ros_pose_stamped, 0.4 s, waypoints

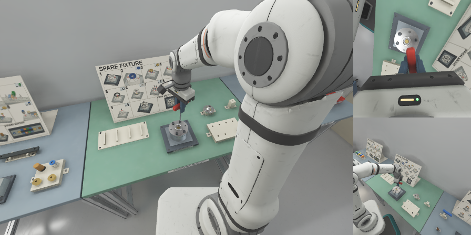R 455 132 1023, -1 0 -100, 74 67 -1, 17. Camera 1 150 1489, 65 0 -76, 0 -100 0
pose: {position: {x: 0.4546, y: 0.1322, z: 1.0228}, orientation: {x: -0.408, y: -0.913, z: 0.002, w: 0.005}}
gripper: {position: 0.0173}

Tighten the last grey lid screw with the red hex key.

pose: {position: {x: 0.4544, y: 0.1312, z: 1.0169}, orientation: {x: -0.219, y: -0.976, z: 0.000, w: 0.005}}
gripper: {position: 0.0005}
